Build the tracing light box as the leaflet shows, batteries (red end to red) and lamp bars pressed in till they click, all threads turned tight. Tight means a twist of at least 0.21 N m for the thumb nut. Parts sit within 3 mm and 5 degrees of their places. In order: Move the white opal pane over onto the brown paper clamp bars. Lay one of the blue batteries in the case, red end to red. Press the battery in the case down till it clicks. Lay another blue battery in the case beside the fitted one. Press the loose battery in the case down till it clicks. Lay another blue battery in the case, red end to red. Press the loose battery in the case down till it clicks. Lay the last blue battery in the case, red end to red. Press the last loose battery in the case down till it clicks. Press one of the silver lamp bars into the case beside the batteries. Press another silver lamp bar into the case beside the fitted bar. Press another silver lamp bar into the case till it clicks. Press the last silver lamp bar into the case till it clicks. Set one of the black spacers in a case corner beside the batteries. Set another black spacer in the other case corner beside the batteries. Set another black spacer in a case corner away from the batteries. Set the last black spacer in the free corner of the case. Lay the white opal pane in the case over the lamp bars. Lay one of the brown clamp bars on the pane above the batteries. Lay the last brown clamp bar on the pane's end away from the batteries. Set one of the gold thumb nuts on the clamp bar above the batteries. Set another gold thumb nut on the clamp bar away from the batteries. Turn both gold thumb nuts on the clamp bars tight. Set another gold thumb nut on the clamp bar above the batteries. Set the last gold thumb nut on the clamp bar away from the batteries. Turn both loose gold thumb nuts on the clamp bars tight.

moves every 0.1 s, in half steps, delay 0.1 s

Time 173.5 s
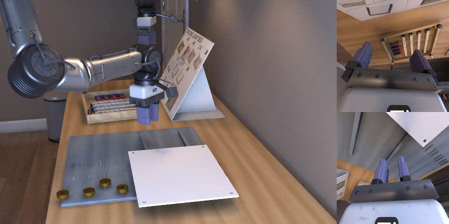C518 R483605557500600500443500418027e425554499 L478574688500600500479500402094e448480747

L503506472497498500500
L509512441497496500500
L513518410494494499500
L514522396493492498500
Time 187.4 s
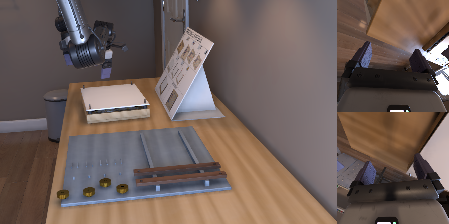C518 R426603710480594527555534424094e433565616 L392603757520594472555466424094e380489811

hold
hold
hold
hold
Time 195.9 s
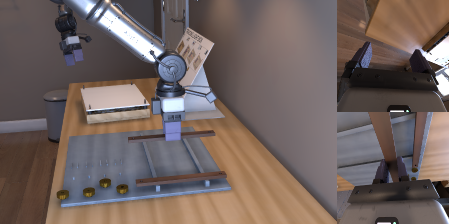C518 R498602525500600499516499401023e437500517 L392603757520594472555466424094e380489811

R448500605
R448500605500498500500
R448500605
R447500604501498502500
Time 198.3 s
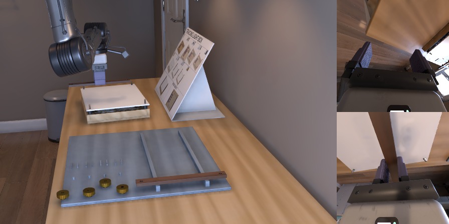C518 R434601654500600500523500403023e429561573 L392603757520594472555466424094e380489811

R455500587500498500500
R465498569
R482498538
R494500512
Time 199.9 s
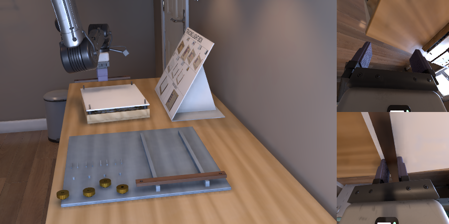C518 R433607691500600499524499403023e428566608 L392603757520594472555466424094e380489811

R516526526
R503524507
R501520502
R500518500
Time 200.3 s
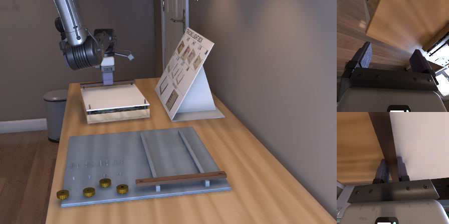C518 R436613697500600500524500403023e430565615 L392603757520594472555466424094e380489811

R500516500
hold
R500502500
hold
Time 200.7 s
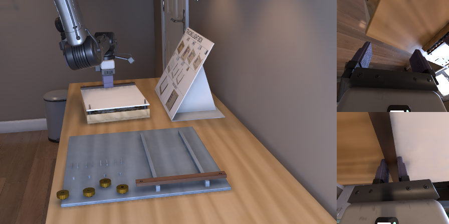C518 R436615697500600500524500403023e430565615 L392603757520594472555466424094e380489811

hold
R499500498500500500513
hold
hold
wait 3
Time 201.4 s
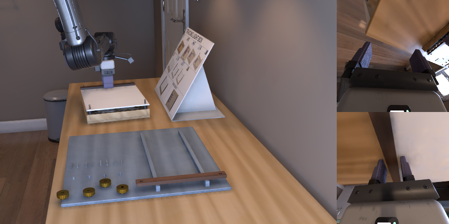C518 R436615696500600500524500403036e430565615 L392603757520594472555466424094e380489811

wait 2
R500478500
R502456493
R513448464
R521456430e519502431
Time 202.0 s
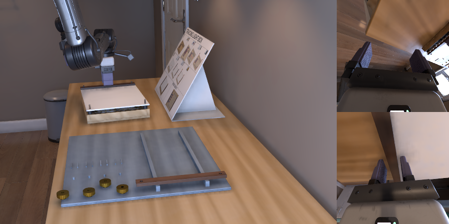C518 R436611696500600500524500403036e430565614 L392603757520594472555466424094e380489811

R527474402e520498407
R532490393500502500500e516494395
R531500388e509488390
R531502388e508482391
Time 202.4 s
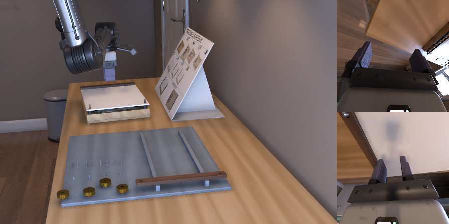C518 R441604678500600500524500403036e433565597 L392603757520594472555466424094e380489811

R531502388e508474391
R532500390e508466394
R532500390500502500500e504460397
R532500390e503454398
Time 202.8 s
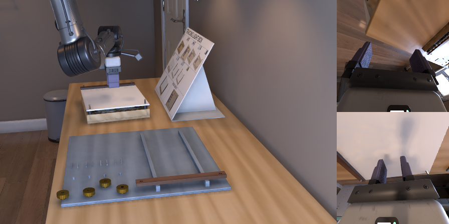C518 R449604652500600500523500403036e435558568 L392603757520594472555466424094e380489811

R532502390e501448399
R531502391499502498500e499442406
R531500391
R532500390500502500500
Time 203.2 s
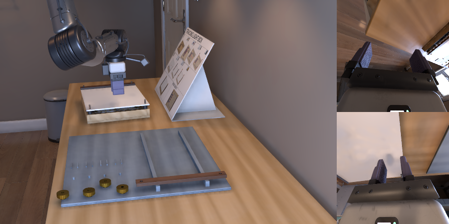C518 R455605628501600500522500402036e434545547 L392603757520594472555466424094e380489811

R532500390
R531500391498502501500
R531500391
R532500390500502500500
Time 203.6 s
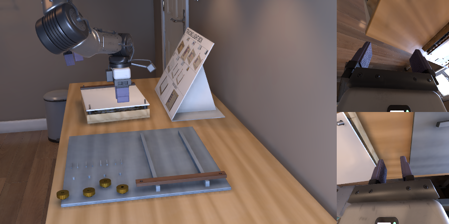C518 R461604605500600500521500402036e433529531 L392603757520594472555466424094e380489811

R531500388
R531500391
R531500391
R532500390500502500500
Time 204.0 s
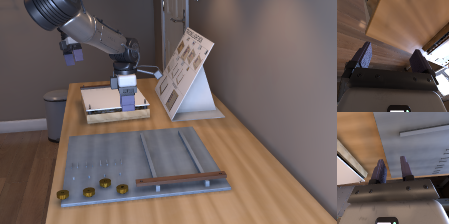C518 R468604582500600500520500402036e432513521 L392603757520594472555466424094e380489811

R531500388
R531500391
R531500391500502500500
R532500390
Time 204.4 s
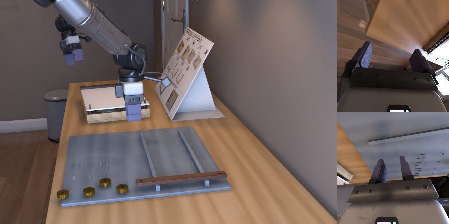C518 R473605561500600500519500402036e432503517 L392603757520594472555466424094e380489811

R531500391
R532498390
R531500391499502498500
R532500390
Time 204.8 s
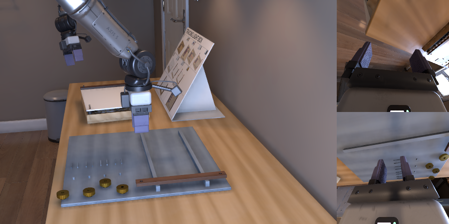C518 R481604535500600501518501402036e432495515 L392603757520594472555466424094e380489811

R531500391
R532500393498502501500
R529504392
R528510398
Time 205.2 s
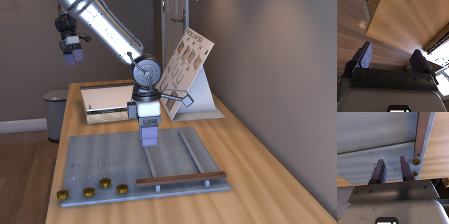C518 R486605514500600500517500401036e433496515 L392603757520594472555466424094e380489811

R520524425
R512534460
R504526486
hold
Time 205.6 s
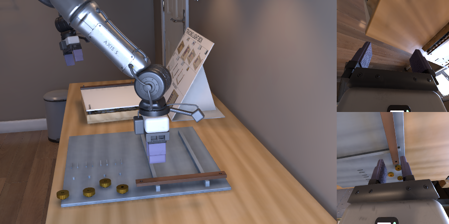C518 R491609498500600500516500401036e435506519 L392603757520594472555466424094e380489811

hold
hold
R498502501
hold
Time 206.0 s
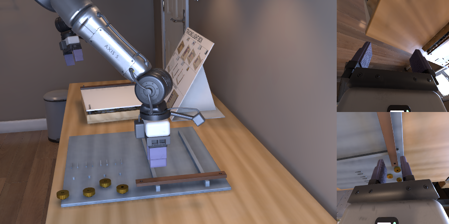C518 R491610497500600500517500401036e436507519 L392603757520594472555466424094e380489811

hold
hold
R517506505
R533514507e526526520
R550520511
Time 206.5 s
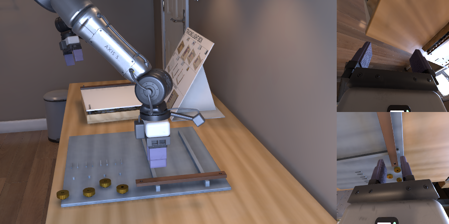C518 R492610497500600500517500401036e436509520 L392603757520594472555466424094e380489811

R557524511
R550534508
R536540507
R519540505
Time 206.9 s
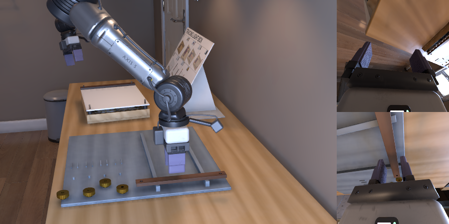C518 R503616499500600500517500401036e446519529 L392603757520594472555466424094e380489811

R506534501
R500520500
R500508500
hold
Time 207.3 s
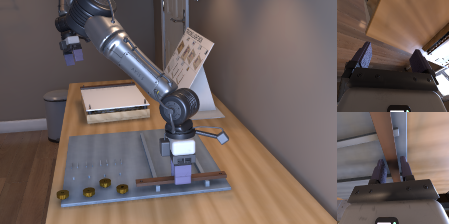C518 R505623500500600500517500401036e452526537 L392603757520594472555466424094e380489811

R500500500500500500464
R500500500
hold
hold
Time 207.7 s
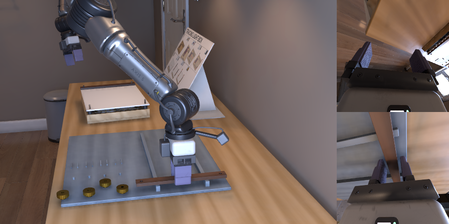C518 R505623500500600500517500401035e453526537 L392603757520594472555466424094e380489811

hold
hold
hold
hold
R500478500
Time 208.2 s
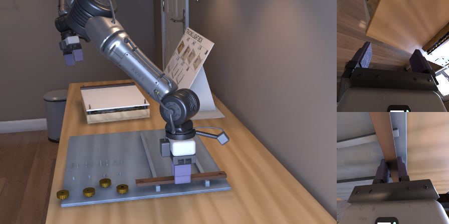C518 R505623500500600500517500401023e453526537 L392603757520594472555466424094e380489811

R500452500
R498420497
R493406508
R477420539
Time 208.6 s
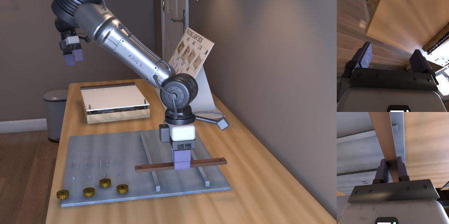C518 R505608501500600499517499401023e444513525 L392603757520594472555466424094e380489811

R457450571
R444478593503498500500
R441494599
R441500599502498499500
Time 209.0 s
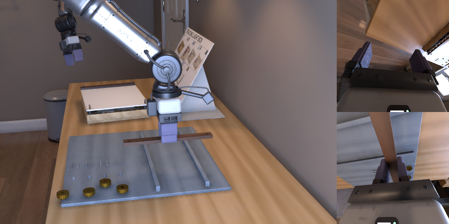C518 R495602518500600500518500402023e436499516 L392603757520594472555466424094e380489811

R441500599500498500500
R439498597501498502500
R442498597501498502500
R441500596
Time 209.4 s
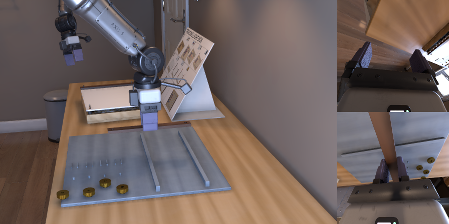C518 R484601536500600500519500402023e433495515 L392603757520594472555466424094e380489811

R442500597502498499500
R442500597502496499500
R444500596e502522506
R441500596501498502500
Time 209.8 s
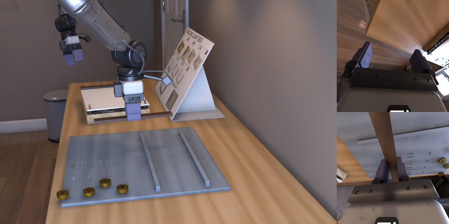C518 R472601557501600500521500402023e432496515 L392603757520594472555466424094e380489811

R444498596
R441498596500498500500
R441500599500496500500
R441500596
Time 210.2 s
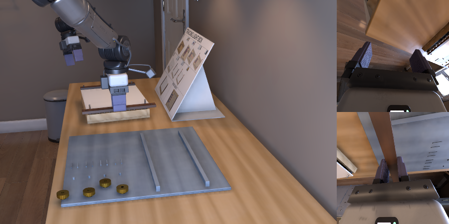C518 R458601580501600500523500403023e431508518 L392603757520594472555466424094e380489811

R442498595
R442498597500498500500
R442500595
R451500580
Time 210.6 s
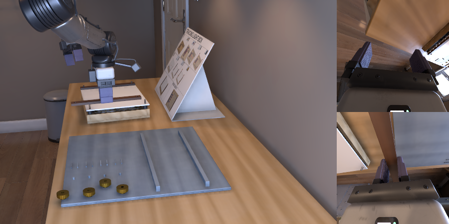C518 R447601598501600500524500403023e429520524 L392603757520594472555466424094e380489811

R463498560500498500500
R481498533
hold
hold
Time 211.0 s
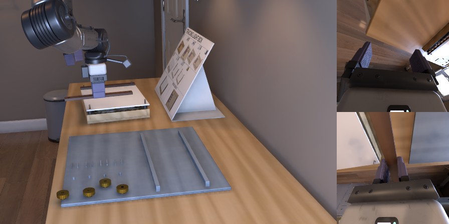C518 R441600609501600500525500403023e427532531 L392603757520594472555466424094e380489811

hold
hold
hold
R500500500
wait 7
R509508518
R520516538
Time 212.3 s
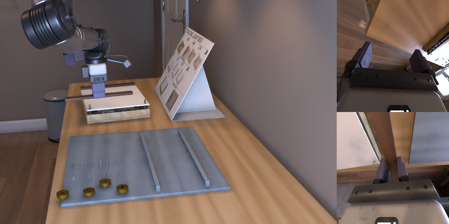C518 R441600609501600500525500403023e427532531 L392603757520594472555466424094e380489811

R532522559
R538526570e527554563
R539528574
R538528570
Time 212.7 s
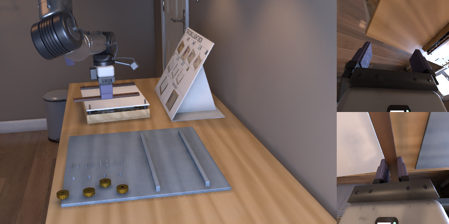C518 R448606621500600500525500403023e432544545 L392603757520594472555466424094e380489811

R526528548
R514526524
R503524507
R501520502
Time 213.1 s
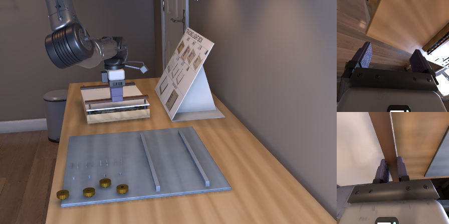C518 R453611630500600500525500403023e434549552 L392603757520594472555466424094e380489811

R500518500
R500516500
hold
hold
